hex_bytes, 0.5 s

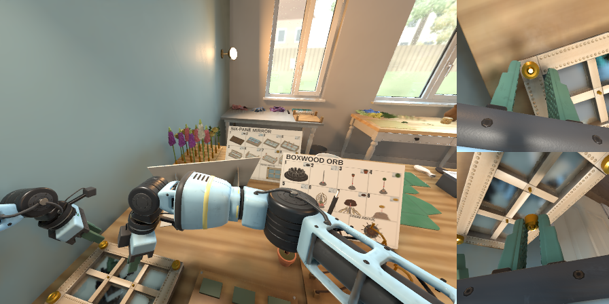R -250 449 231, -34 91 -23, 53 -2 -85, 15. L -427 480 330, 23 94 24, 73 0 -69, 30. Base. Head -15 28. Camera 565, 0 47 88, 100 0 0

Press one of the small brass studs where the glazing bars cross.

8B77FEA9A8247E17E9FFF800800800800800800BAB800800800800800
